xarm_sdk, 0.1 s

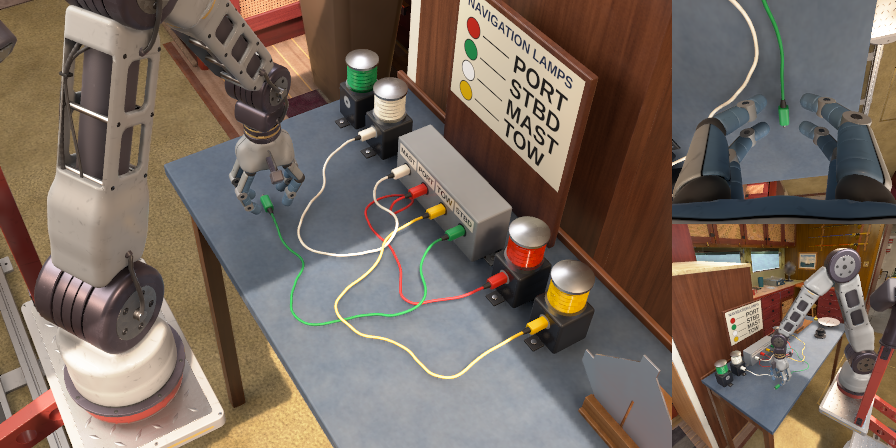R 621 203 50, 0 3 -100, -99 16 0, 36, tips 19 -26 147, 18 26 146, -18 26 146, -18 -26 146. Base. Camera 238 -765 1100, 32 60 -74, 87 -48 -2
arm.set_servo_cartesian([621.5, 202.6, 50.0, 179.9, 1.9, -99.2])
arm.set_gripper_position(245)
arm.move_thumb(18.6, -26.2, 146.7)
arm.move_index(18.4, 26.1, 146.3)
arm.move_middle(-18.4, 26.2, 146.4)
arm.move_ring(-18.4, -26.4, 146.4)
base.move(0.0, 0.0, 0.0)

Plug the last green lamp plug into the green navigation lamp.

arm.set_servo_cartesian([622.0, 203.6, 43.0, 180.1, 2.3, -98.2])
arm.set_gripper_position(212)
arm.move_thumb(18.6, -22.2, 146.7)
arm.move_index(18.4, 23.1, 146.3)
arm.move_middle(-18.4, 23.2, 146.4)
arm.move_ring(-18.4, -23.4, 146.4)
base.move(0.0, 0.1, 0.0)
